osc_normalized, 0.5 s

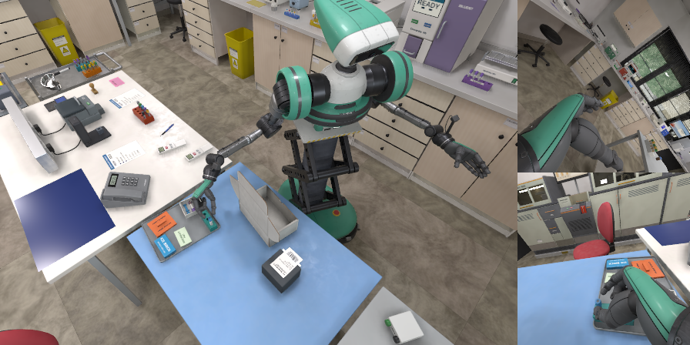R 244 -604 89, 71 15 -69, 20 -98 0, 13, tips 15 27 124, 15 66 125, 6 43 74, -10 40 66, -22 39 59. L 406 420 223, 90 -44 -6, -43 -89 15, 96, tips 15 12 123, 21 -106 124, 4 -106 125, -13 -107 122, -28 -104 102. Base. Camera 922 -552 1070, -64 15 -75, 26 97 -2

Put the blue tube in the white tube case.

[0.041, 0.006, -0.085, 0.000, 0.000, 0.000, 0.72, 0.000, 0.000, 0.000, 0.000, 0.000, 0.000, 0.000, 0.000, 0.000, 0.000, 0.000, 0.000, 0.000, 0.000, 0.000, 0.000, 0.000, 0.000, 0.000, 0.000, 0.000, -1.00, 0.000, 0.000, 0.000, 0.000, 0.000, 0.000, 0.000, 0.000, 0.000, 0.000, 0.000, 0.000, 0.000, 0.000, 0.000, 0.000, 0.000, 0.000]
